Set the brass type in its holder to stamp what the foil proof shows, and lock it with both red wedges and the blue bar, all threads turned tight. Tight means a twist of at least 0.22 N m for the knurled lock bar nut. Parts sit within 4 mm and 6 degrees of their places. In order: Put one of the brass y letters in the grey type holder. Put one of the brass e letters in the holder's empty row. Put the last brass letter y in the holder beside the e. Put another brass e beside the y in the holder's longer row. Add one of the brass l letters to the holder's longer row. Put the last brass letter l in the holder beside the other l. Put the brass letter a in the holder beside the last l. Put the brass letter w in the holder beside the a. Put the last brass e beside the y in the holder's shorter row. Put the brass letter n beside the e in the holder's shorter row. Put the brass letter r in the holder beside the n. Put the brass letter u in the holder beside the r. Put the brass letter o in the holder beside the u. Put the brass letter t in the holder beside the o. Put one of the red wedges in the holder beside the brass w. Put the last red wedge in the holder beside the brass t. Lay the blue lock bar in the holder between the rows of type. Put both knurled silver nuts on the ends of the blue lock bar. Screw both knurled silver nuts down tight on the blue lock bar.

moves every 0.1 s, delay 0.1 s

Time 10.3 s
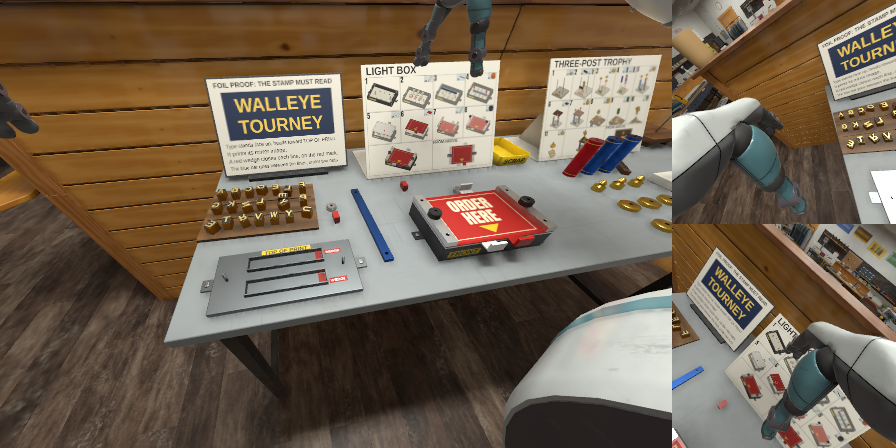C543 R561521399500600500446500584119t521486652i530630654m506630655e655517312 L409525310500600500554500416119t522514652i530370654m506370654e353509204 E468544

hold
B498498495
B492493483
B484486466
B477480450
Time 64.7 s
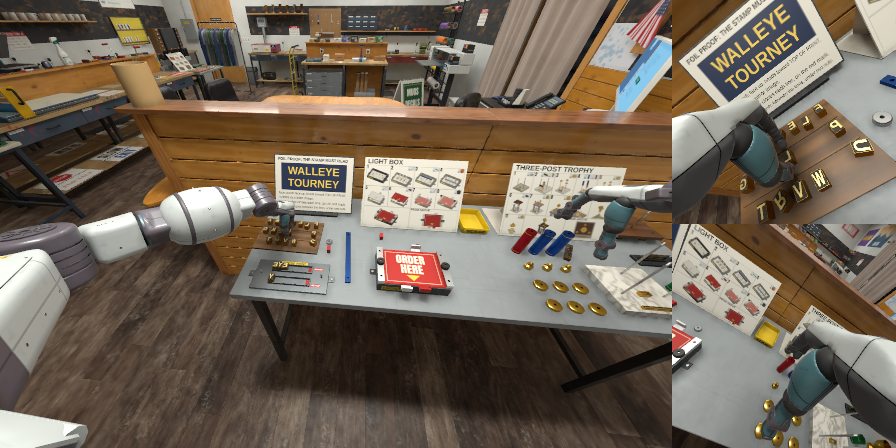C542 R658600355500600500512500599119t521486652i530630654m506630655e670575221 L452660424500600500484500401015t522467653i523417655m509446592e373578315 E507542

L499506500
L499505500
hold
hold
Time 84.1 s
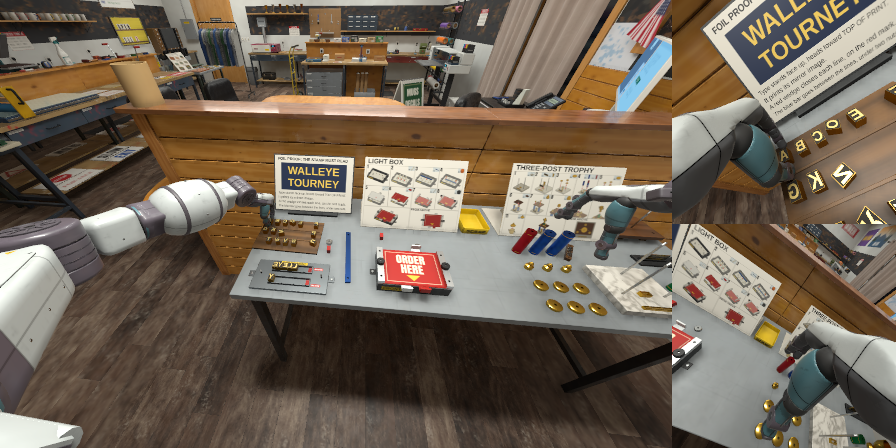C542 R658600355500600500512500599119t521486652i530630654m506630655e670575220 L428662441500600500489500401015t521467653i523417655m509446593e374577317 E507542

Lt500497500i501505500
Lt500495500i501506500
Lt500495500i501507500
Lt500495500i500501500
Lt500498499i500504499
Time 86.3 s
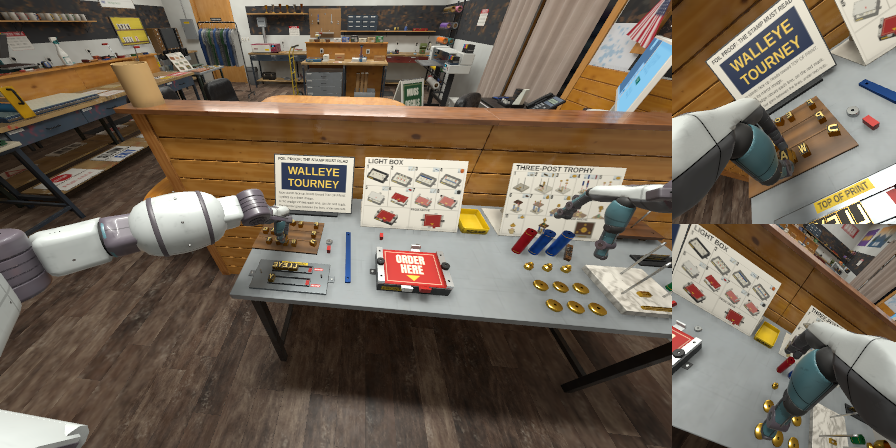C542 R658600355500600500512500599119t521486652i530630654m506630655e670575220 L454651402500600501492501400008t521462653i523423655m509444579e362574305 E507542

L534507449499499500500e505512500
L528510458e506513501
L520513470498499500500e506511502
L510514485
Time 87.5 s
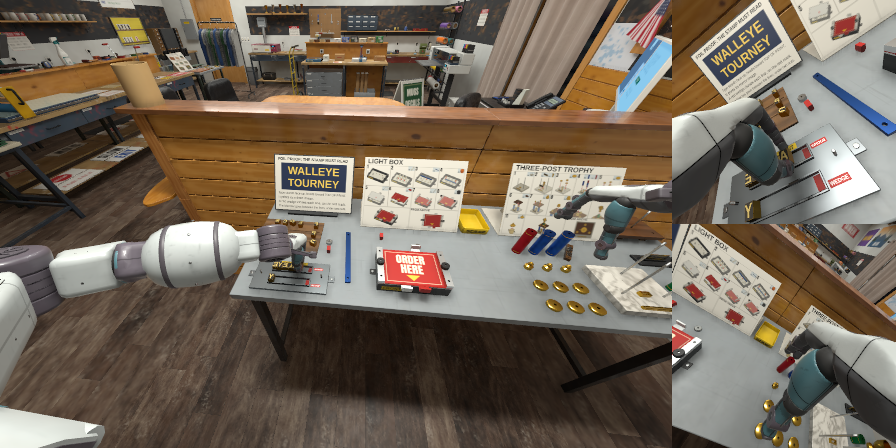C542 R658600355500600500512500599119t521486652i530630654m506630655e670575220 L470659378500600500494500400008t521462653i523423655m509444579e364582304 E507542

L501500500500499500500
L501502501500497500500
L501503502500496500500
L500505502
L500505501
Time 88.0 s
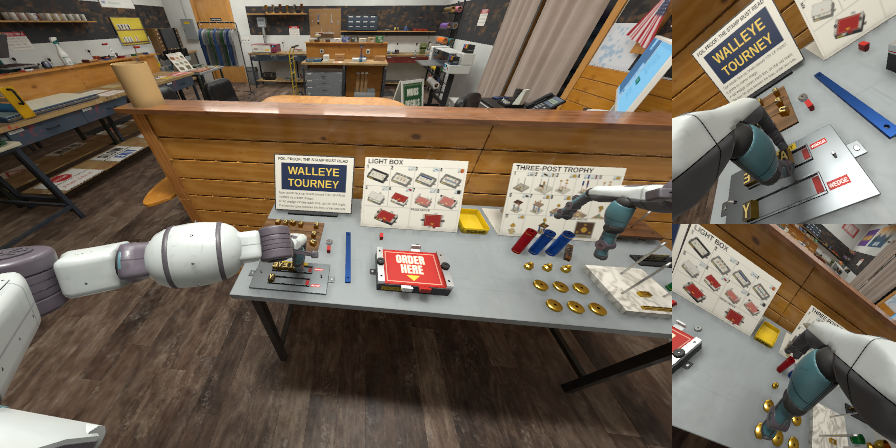C542 R658600355500600500512500599119t521486652i530630654m506630655e670575220 L470659378500600499497499400008t521462653i523423655m509444579e365583305 E507542

L499506500
L499505500
L498503501
L498501501
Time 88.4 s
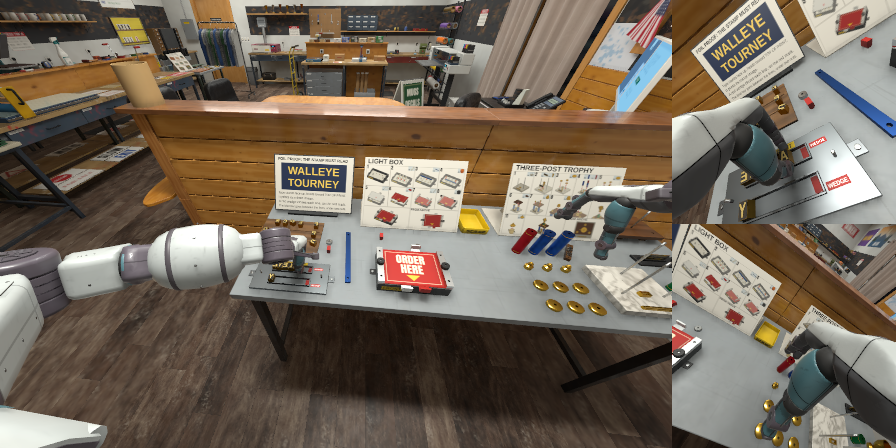C542 R658600355500600500512500599119t521486652i530630654m506630655e670575220 L470662378500600499498499400008t521463653i524424655m509444579e365584305 E507542

L497501501
hold
hold
L499502501t501492498i501508498
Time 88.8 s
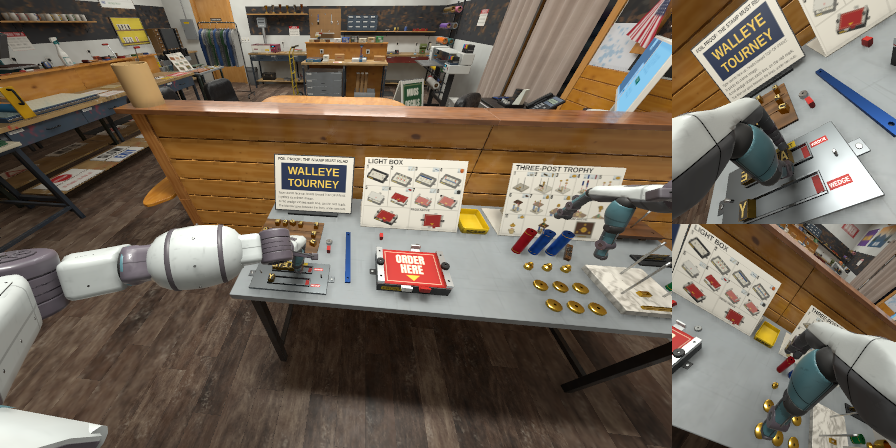C542 R658600355500600500512500599119t521486652i530630654m506630655e670575221 L469662378500600500498500400009t521463653i524424655m509444579e365584305 E507542

Lt500499500i500501500
Lt500501500i500499500
hold
Li500499500
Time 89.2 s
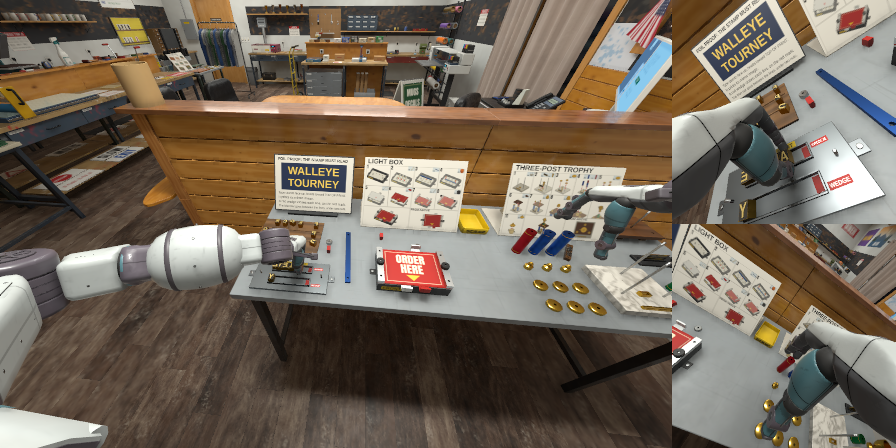C542 R658600355500600500512500599119t521486652i530630654m506630655e670575221 L469662378500600500498500400011t521465653i524423655m509444579e365584305 E507542

L500500500t500500499i500498500
Lt500503500i499495500
hold
Lt500503500
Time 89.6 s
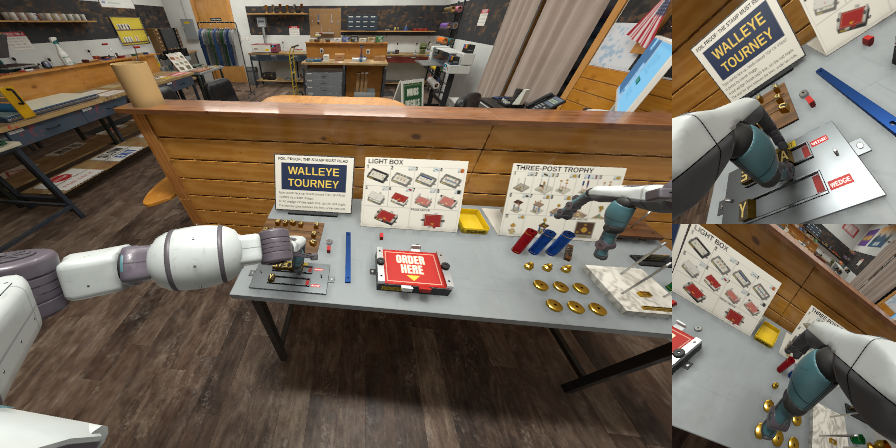C542 R658600355500600500512500599119t521486652i530630654m506630655e670575220 L469662378500600500498500400013t521466653i523421655m509444579e365584304 E507542

Lt500501500i500498500m500501506
Lt501499500m500500507
Lm500501505
Lm500503506
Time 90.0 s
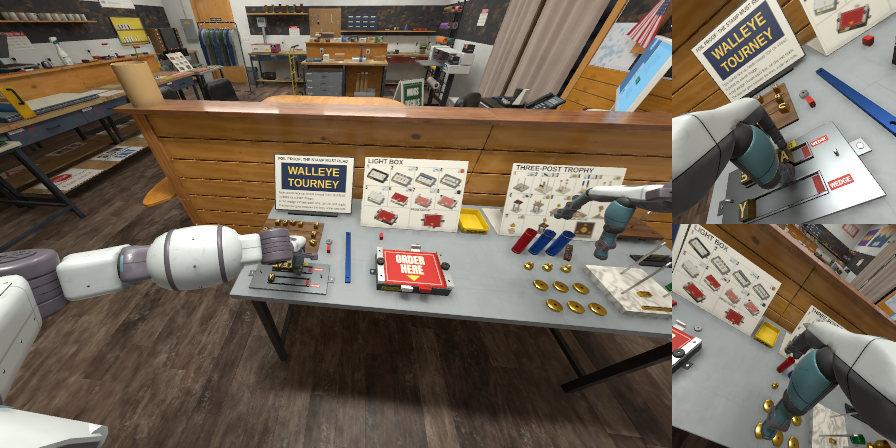C542 R658600355500600500512500599119t521486652i530630654m506630655e670575220 L469662378500600500498500400017t521468653i523417655m509445583e365584304 E507542

Lt500499500m500501506
Lm499500506
L500498500m500500503
L500494500m500500503
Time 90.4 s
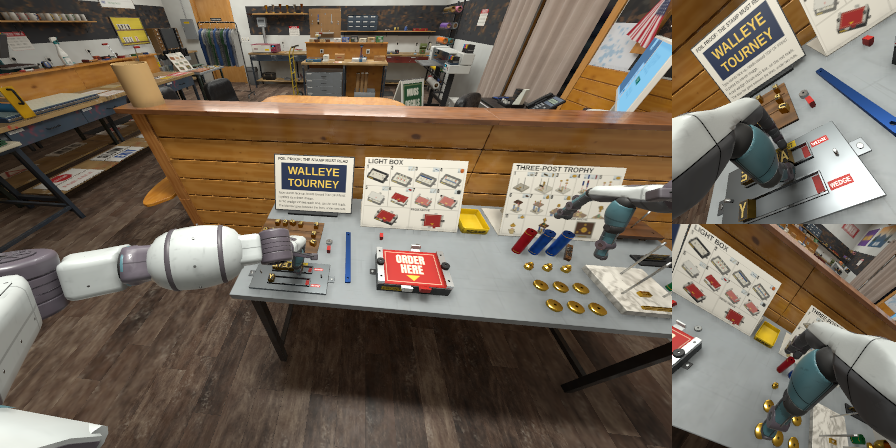C542 R658600355500600500512500599119t521486652i530630654m506630655e670575220 L469662378500600500498500400015t521467653i523417655m509446590e365584304 E507542

L500489501
L499483502
L496481511500501500500e497488503
L491482528500503500500e498485506
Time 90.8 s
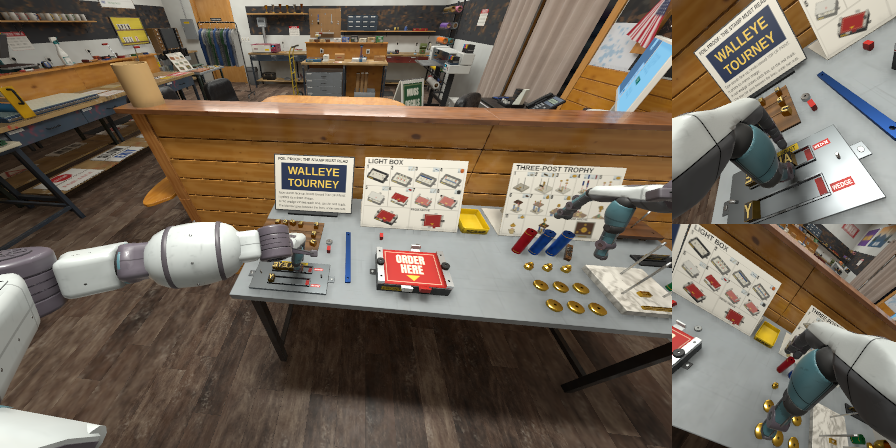C542 R658600355500600500512500599119t521486652i530630654m506630655e670575220 L469658379500600500498500400015t521467653i523417655m509446593e364582304 E507542

L486487544500504500500e501486508
L483493552500505500500e504490508
L483499551500505500500e506494509
L485504543501504500500e507498508
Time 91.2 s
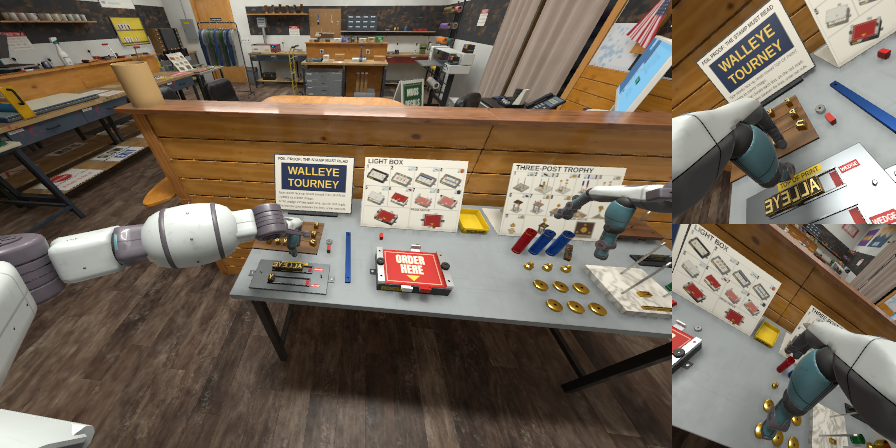C542 R658600355500600500512500599119t521486652i530630654m506630655e670575221 L464652394500600500492500400015t521467653i523417655m509446593e365577308 E507542

L489508532501503500500e506501506
L493508521
L496509511
L498507504
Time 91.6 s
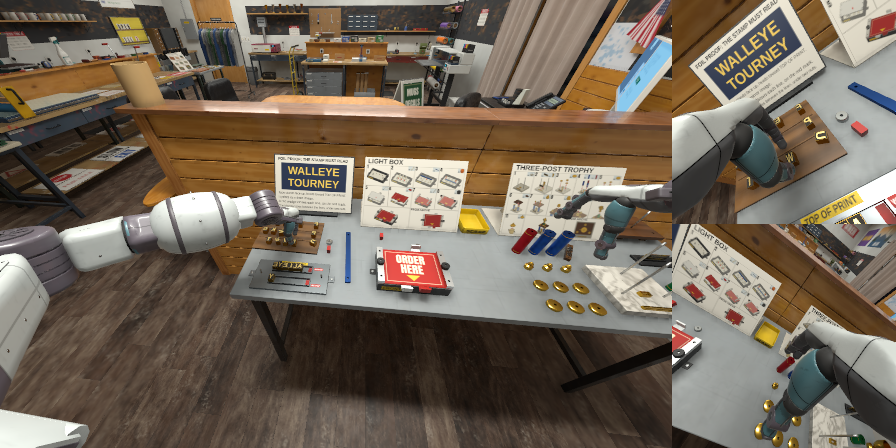C542 R658600355500600500512500599119t521486652i530630654m506630655e670575220 L459655408500600499488499401015t521467653i523417655m509446593e368577311 E507542

L499503501
hold
L500501499
hold
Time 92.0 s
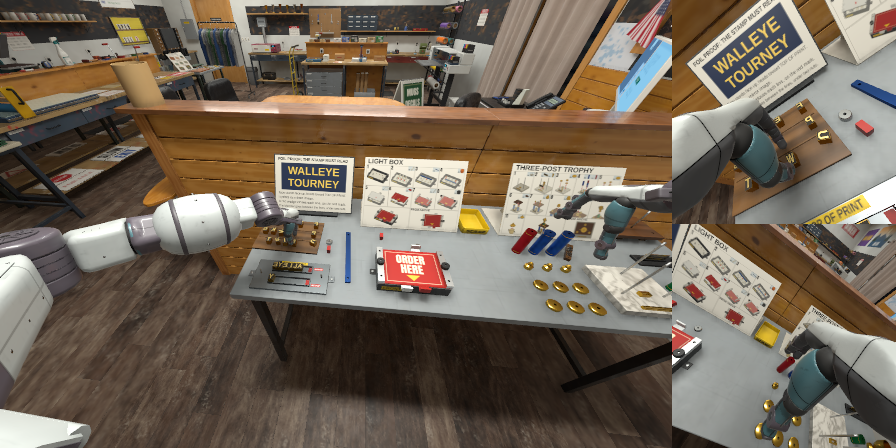C542 R658600355500600500512500599119t521486652i530630654m506630655e670575220 L458657409500600500488500401015t521467653i523417655m509446593e368578311 E507542

hold
hold
L501501500
L501504500
L501506499
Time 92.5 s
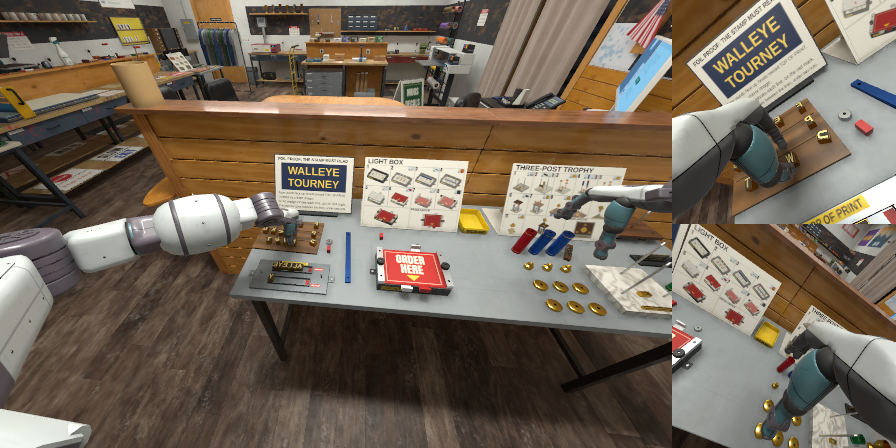C542 R658600355500600500512500599119t521486652i530630654m506630655e670575221 L459657409500600500488500401015t521467653i523417655m509446593e368578311 E507542

L500506499
L501505500
L500506500
L500506500
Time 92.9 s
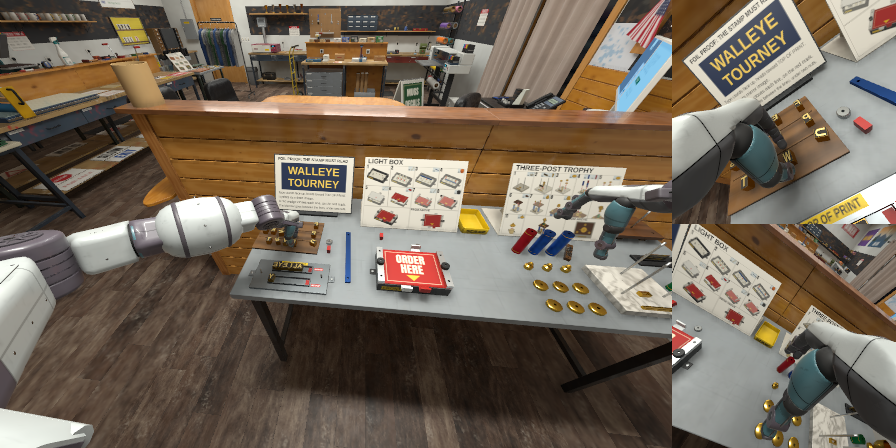C542 R658600355500600500512500599119t521486652i530630654m506630655e670575221 L459660409500600500488500401015t521467653i523417655m509446593e369579311 E507542

L500506500
L501506500
L500505500
L500503500
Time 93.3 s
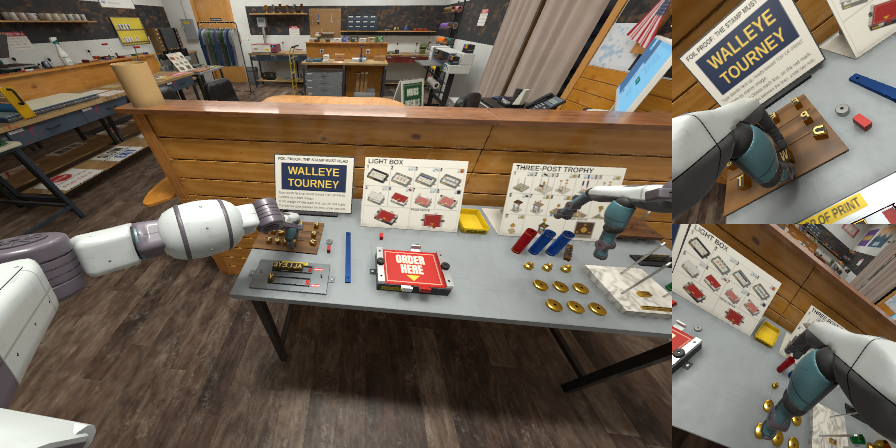C542 R658600355500600500512500599119t521486652i530630654m506630655e670575221 L459662409500600500488500401015t521467653i523417655m509446593e369580311 E507542

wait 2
Li500501500
Lt500497500i500505500
Lt500496500i501506500
Lt500496500i501506500
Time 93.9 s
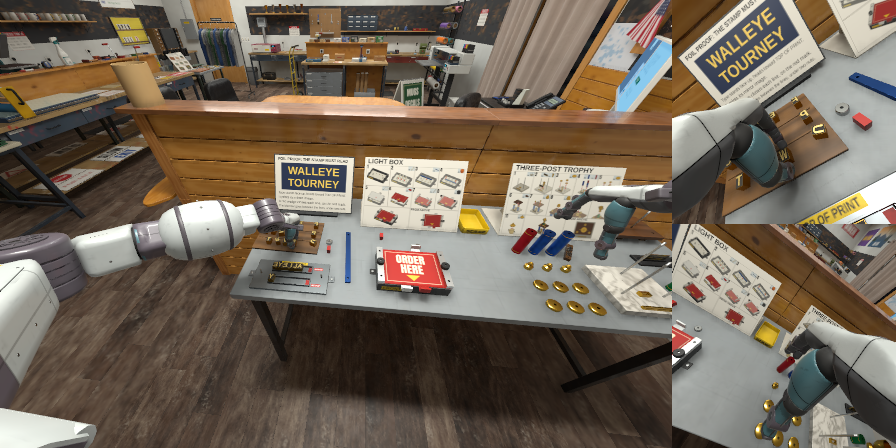C542 R658600355500600500512500599119t521486652i530630654m506630655e670575221 L459662409500600500488500401012t522465653i523419655m509446593e369581311 E507542

Lt500496500i500501499
Lt500501500i500503499
Lt500495499i501508498m500500498
Lt501490497i502513497m500501496
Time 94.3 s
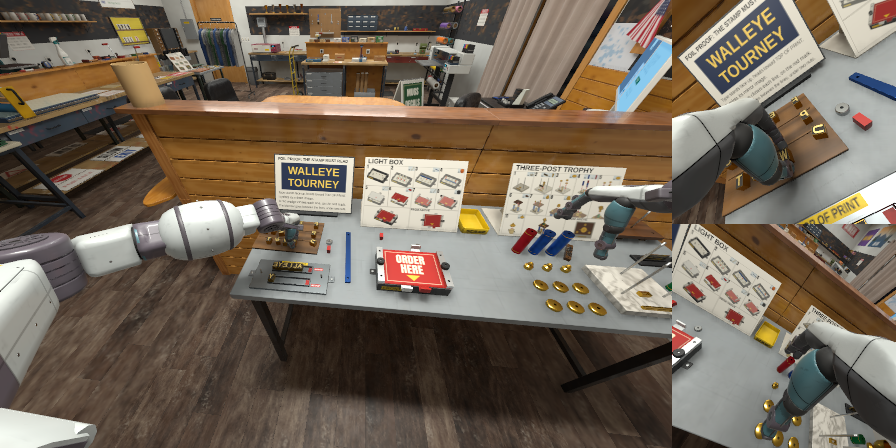C542 R658600355500600500512500599119t521486652i530630654m506630655e670575221 L459662409500600500488500401010t522464653i523422655m509446593e369581311 E507542

Lt501486496i502515496
L500497500i502513496m500500496
L500492500t501486496m500500496
L500484499i502514496m500500496
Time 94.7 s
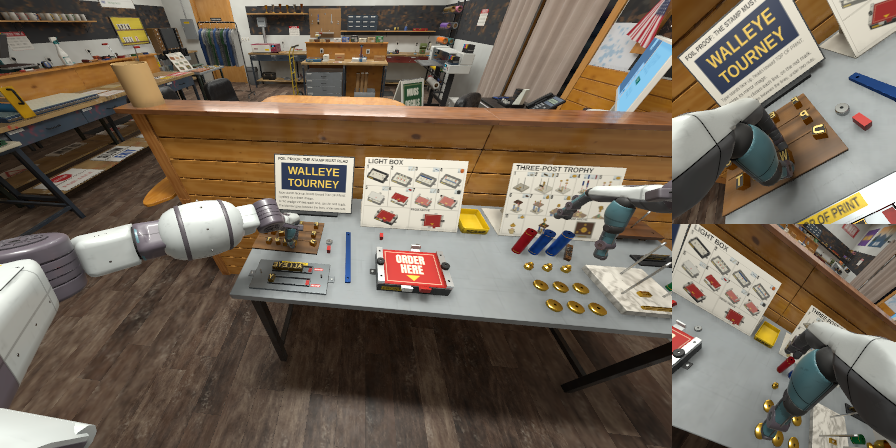C542 R658600355500600500512500599119t521486652i530630654m506630655e670575220 L459662409500600500488500401007t521463653i524424655m509446588e369581311 E507542

L501478497m500500496e495489500
L508476483500499500500e493489498
L518479463500498500500m500500496e492494495
L526488446499498500500e493501493
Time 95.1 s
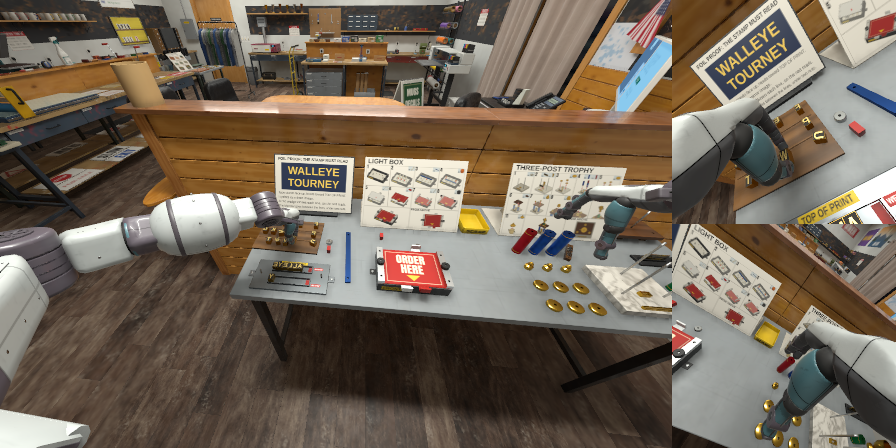C542 R658600355500600500512500599119t521486652i530630654m506630655e670575220 L461653404500600500489500401007t521462653i524424655m509446584e367577310 E507542

L530496439499498500500t502487497m500500496e497507494
L527504445499498500500e501510496
L522511457499498500500m500499498e503512498
L513515473
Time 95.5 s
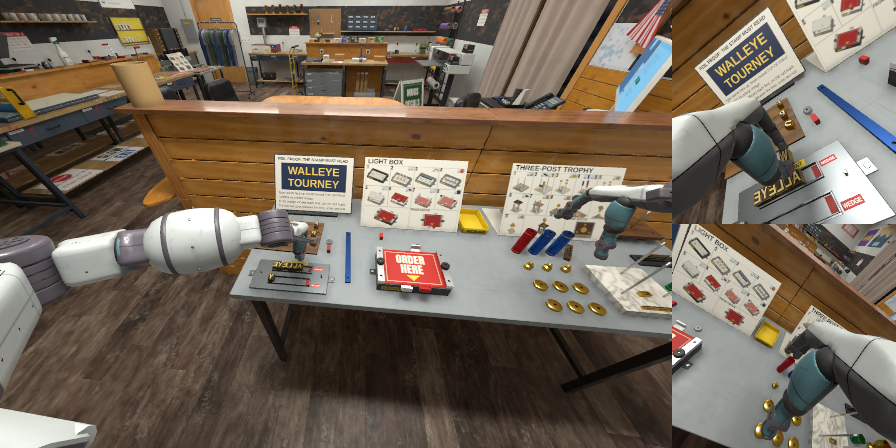C542 R658600355500600500512500599119t521486652i530630654m506630655e670575221 L472652382500600501492501400007t521463653i524424655m509446580e365579308 E507542

L506516487i502513496m500498499
L502512497
L501508499
L500504500
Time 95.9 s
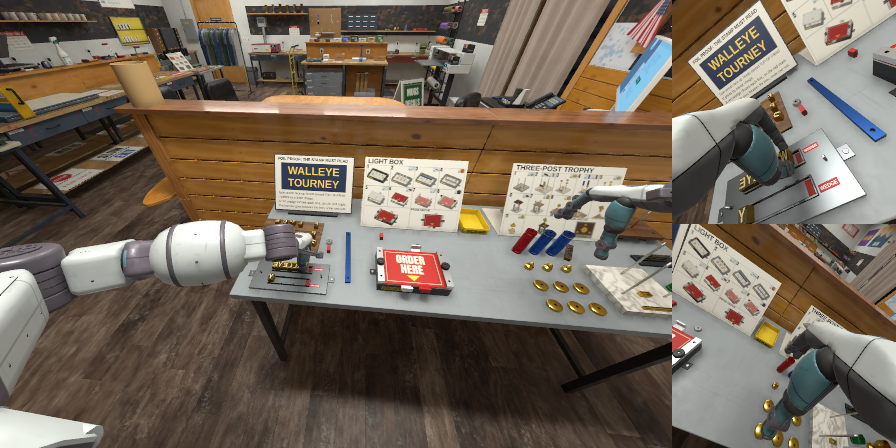C542 R658600355500600500512500599119t521486652i530630654m506630655e670575220 L475658377500600500493500400008t521463653i524424655m509444579e367583307 E507542

hold
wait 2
L500500500
L500502501500498500500
L500503503500496500500
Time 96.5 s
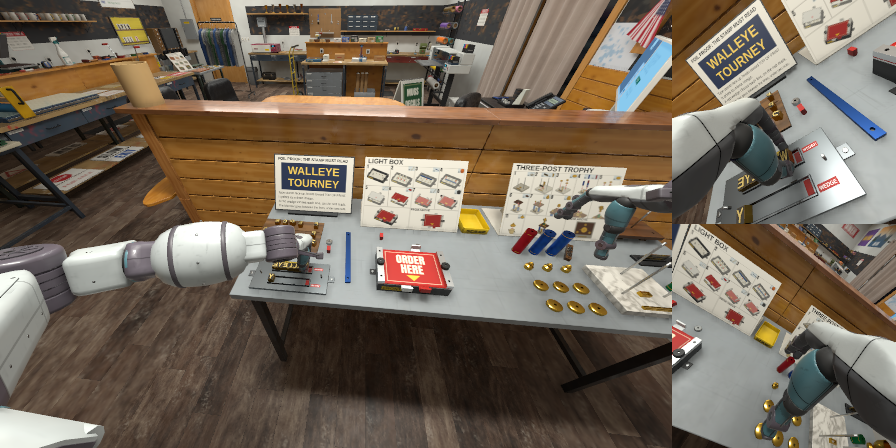C542 R658600355500600500512500599119t521486652i530630654m506630655e670575220 L475659377500600500493500400008t521463653i524424655m509444579e367583307 E507542

L500505502
L500505501
L500506500
L499504500501500500500
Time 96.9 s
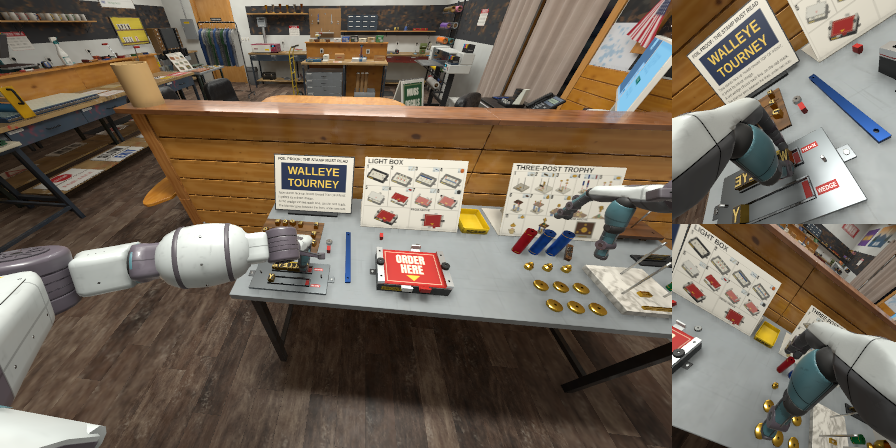C542 R658600355500600500512500599119t521486652i530630654m506630655e670575220 L474661377500600499496499400008t521463653i524424655m509444579e368585307 E507542

L499503500
L498502501
L498502501
L498501501
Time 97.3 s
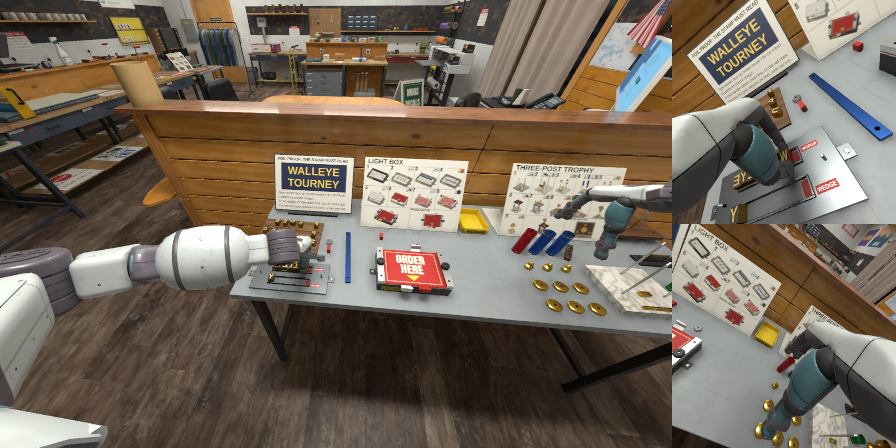C542 R658600355500600500512500599119t521486652i530630654m506630655e670575220 L474662378500600500496500400009t521463653i524424655m509444579e368586307 E507542

L498501501
Lt502490498i502509498
Lt500497499i500503499
Lt500501500i500499500
hold
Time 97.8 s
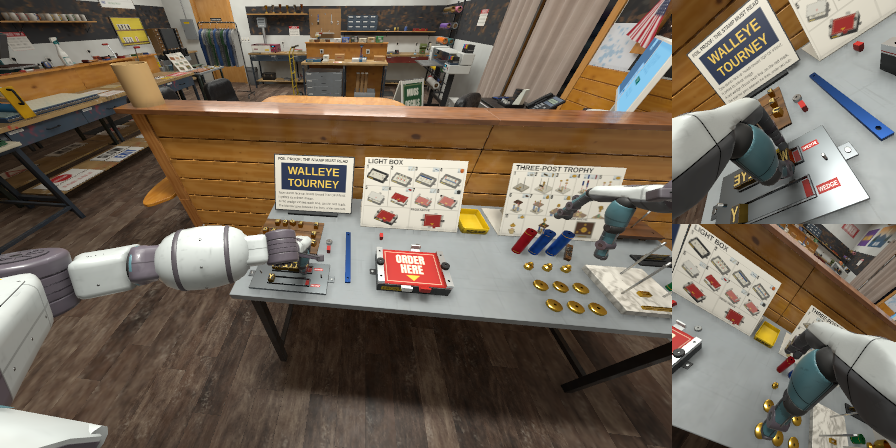C542 R658600355500600500512500599119t521486652i530630654m506630655e670575220 L474662378500600500496500400010t522464653i524424655m509444579e367585306 E507542

Li500499500
Lt500501500i500499500
Lt500503500i499496500
Lt500504500
hold
Lt500500499i500498500m500501506
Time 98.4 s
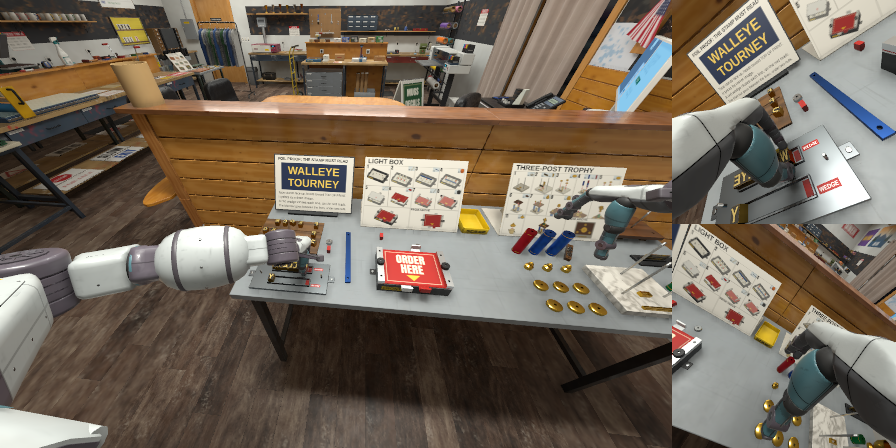C542 R658600355500600500512500599119t521486652i530630654m506630655e670575220 L473662378500600500496500400015t521468653i523420655m509444579e368585306 E507542

Lt500498500m500502509
Lm500501510
Li500499500m500502505
Lm500501504
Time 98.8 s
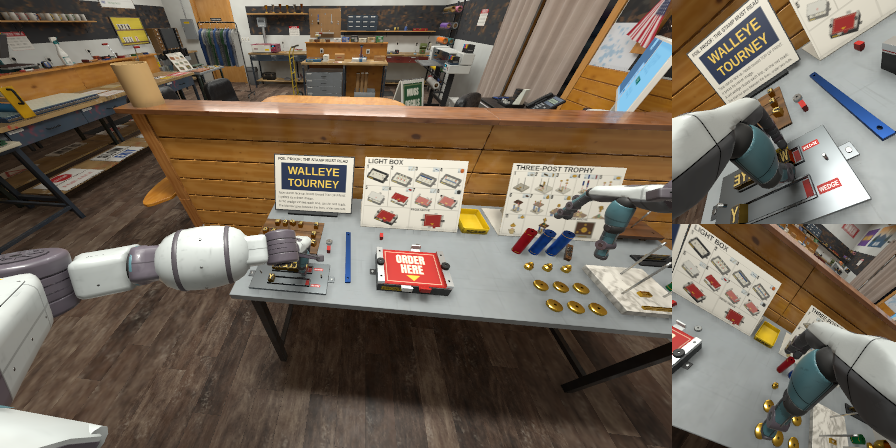C542 R658600355500600500512500599119t521486652i530630654m506630655e670575220 L474662378500600500496500400015t521467653i523418655m509446587e367585306 E507542

Lm499500503
L500499500
L500495500m500499502
L500489501m500499502
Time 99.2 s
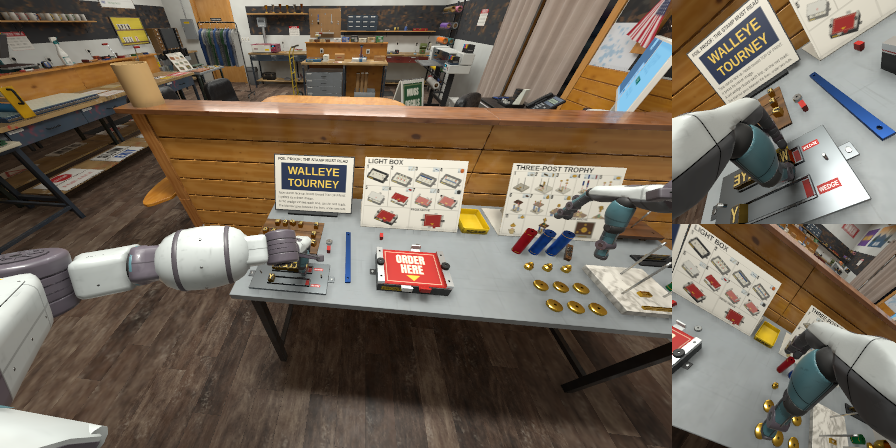C542 R658600355500600500512500599119t521486652i530630654m506630655e670575220 L474662378500600500496500400015t521467653i523417655m508447591e367585306 E507542

L499482507e499488504
L497479517500501500500
L492481539500502500500
L489488557499502500500
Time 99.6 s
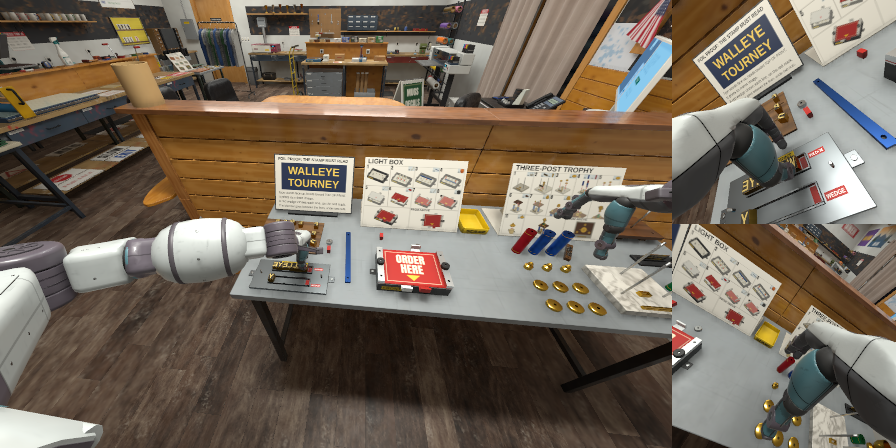C542 R658600356500600500512500599119t521486652i530630654m506630655e670575221 L473656381500600501496501400015t521467653i523417655m508446593e367582308 E507542

L487492569499502500500e514491519
L487495572500503500500e517491521
L486499572501503500500e521494521
L487501569e524498521
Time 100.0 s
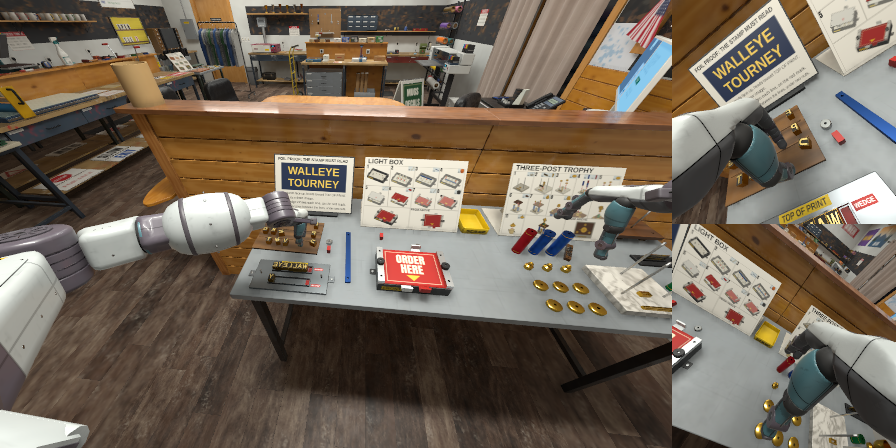C542 R658600355500600499512501599119t521486652i530630654m506630655e670575220 L468652406500600499492499400015t521467653i523417655m508446593e372578315 E507542

L488503560501502500500e524500519
L491508547501502500500e521502515
L494508534
L496509522
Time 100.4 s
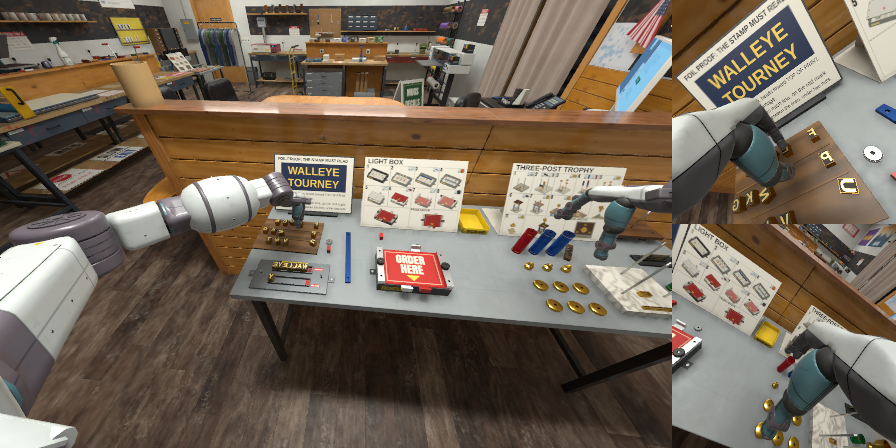C542 R658600355500600499512501599119t521486652i530630654m506630655e670575220 L463653431500600498489498401015t521467653i523417655m508446593e382577323 E507542

L498508510
L499506503
L500502500501501500500
L500502500
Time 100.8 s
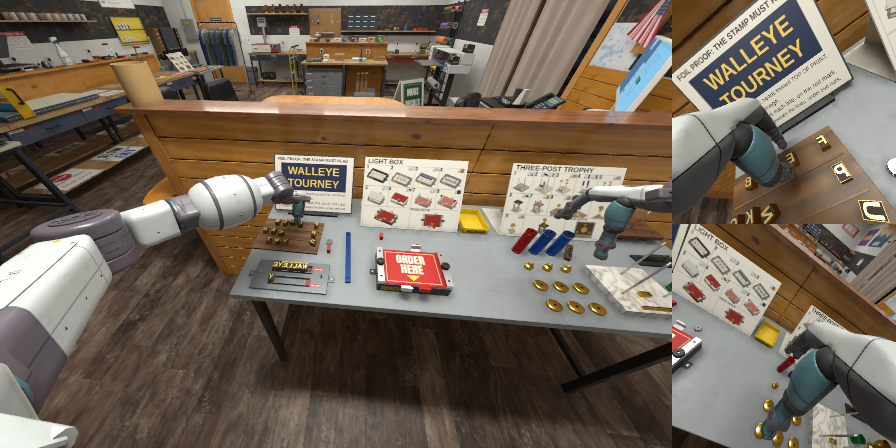C542 R658600355500600500512500599119t521486652i530630654m506630655e670575220 L462656437500600499489499401015t521467653i523417655m508446593e386579325 E507542

hold
hold
hold
hold
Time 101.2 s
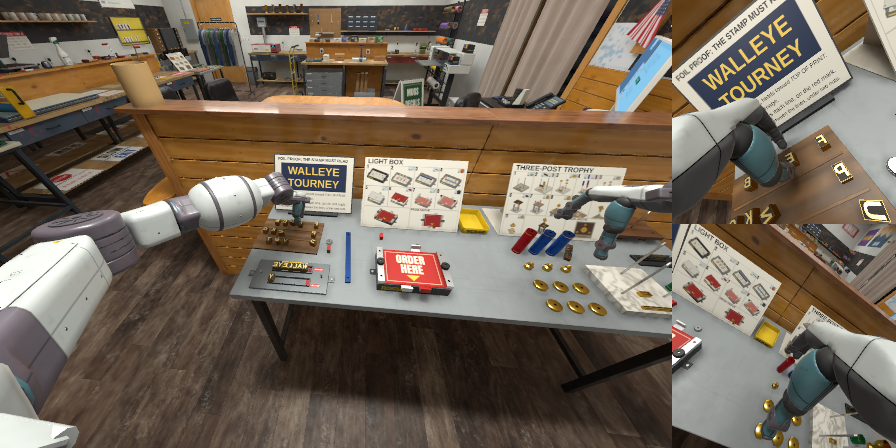C542 R658600355500600500512500599119t521486652i530630654m506630655e670575220 L462657437500600500488500401015t521467653i523417655m508446593e386579325 E507542

L500501500
L500504500500499500500
L500506500
L500507500
L501506500
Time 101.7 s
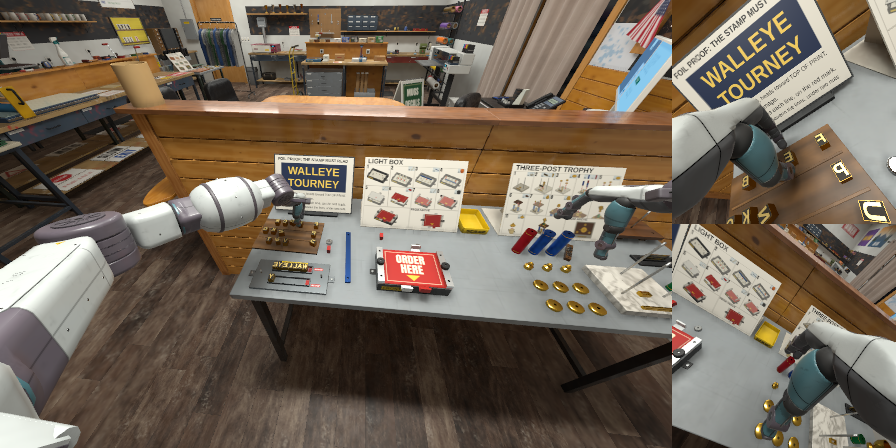C542 R658600355500600500512500599119t521486652i530630654m506630655e670575220 L462659437500600500489500401015t521467653i523417655m508446593e386580325 E507542

L501506500
L500506500
L500506500
L500506500
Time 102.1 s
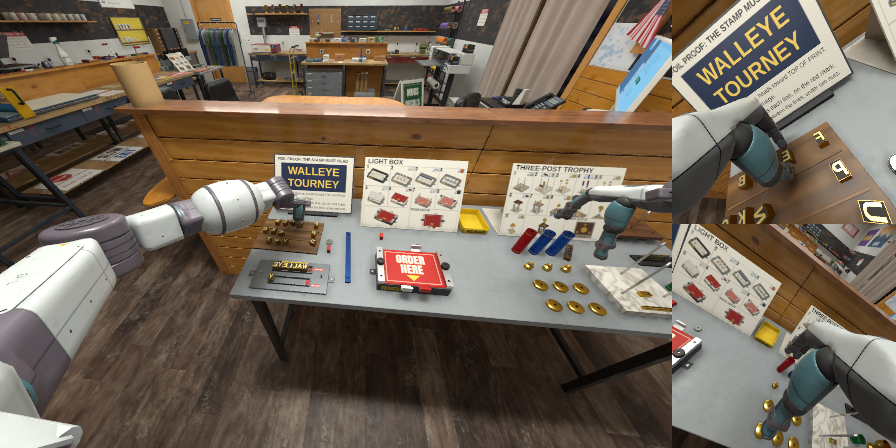C542 R658600355500600500512500599119t521486652i530630654m506630655e670575220 L462661437500600500489500401015t521467653i523417655m508446593e387581325 E507542

L501504500
L500502500
hold
hold
hold
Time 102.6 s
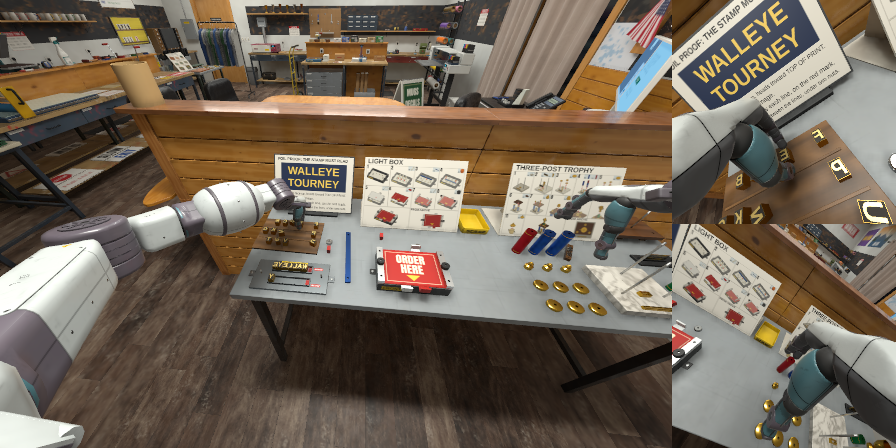C542 R658600355500600500512500599119t521486652i530630654m506630655e670575220 L462662437500600500489500401015t521467653i523417655m508446593e387582325 E507542

Lt500497500i500503500
Lt500495500i500506500
Lt500495500
Lt500495500i501506500
Lt500499499i500503499
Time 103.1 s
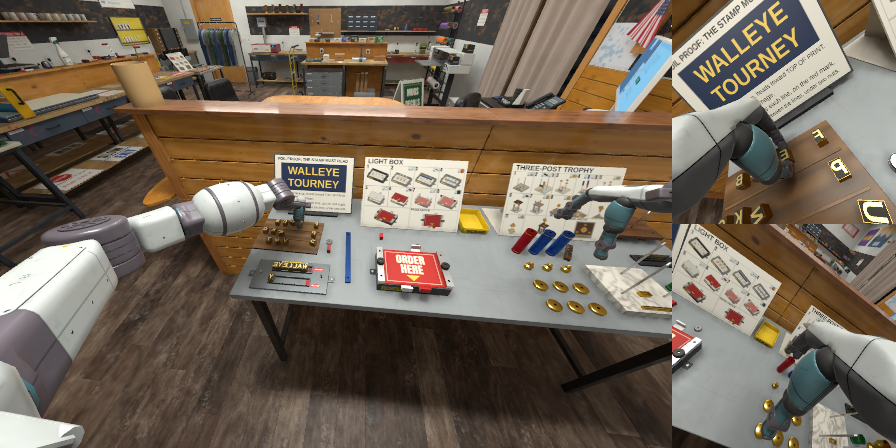C542 R658600355500600500512500599119t521486652i530630654m506630655e670575220 L462662437500600500489500401009t522463653i523421655m508446593e387582325 E507542

Lt500494498i501508498m500500498
Lt501489497i502512496m500501496
Lt501485496i502514496
L500499500m500500496
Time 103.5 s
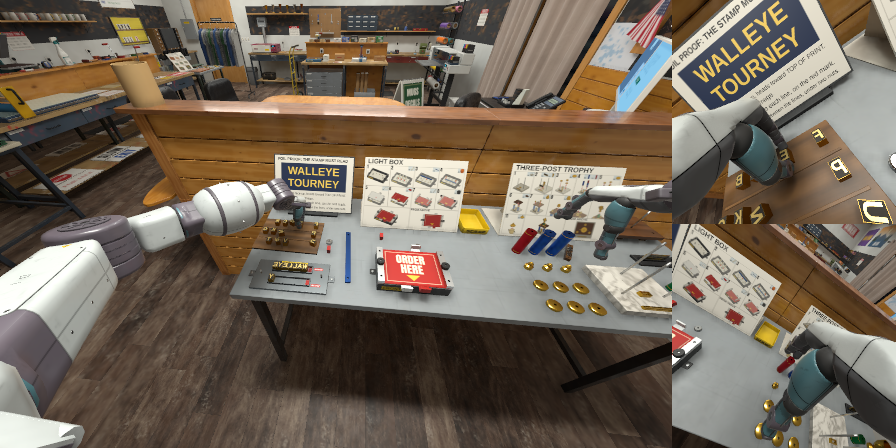C542 R658600355500600500512500599119t521486652i530630654m506630655e670575220 L462663437500600500489500401007t521462653i524423655m509446590e387582324 E507542

L500494500m500500496
L500488500m500500496
L500481498m500500496
L499479490e488488496
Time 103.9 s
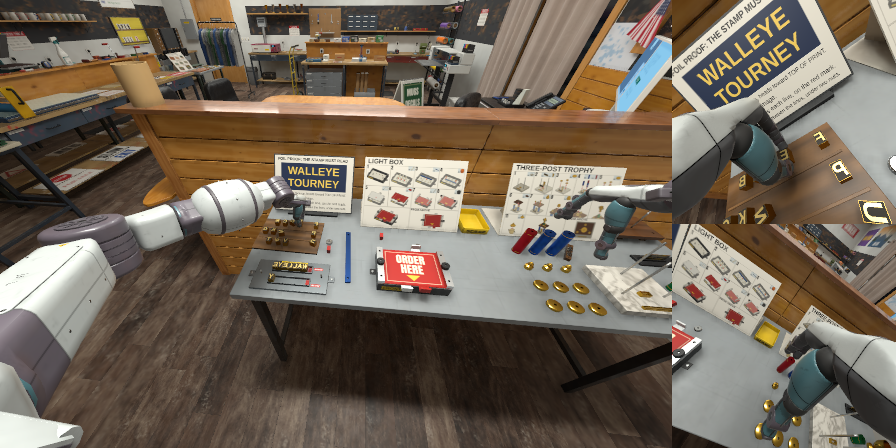C542 R658600355500600500512500599119t521486652i530630654m506630655e670575220 L462659437500600500489500401007t521462653i523423655m509446586e387581324 E507542

L495480471500499500500t502486496m500500496e474488487
L491484452e464490476
L488491439499499500500m500500496e460494470
L488492437e462494468
